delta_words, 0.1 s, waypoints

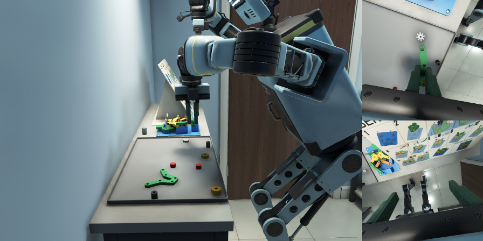R 78 35 1352, 0 100 0, 5 0 100, 110. L 31 260 938, 1 100 -1, 100 -1 7, 12. Base. Camera 1181, -1 27 96, 100 3 0

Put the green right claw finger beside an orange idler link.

R right 0 L left 10 away 110 ccw 26 close 12 B500500500
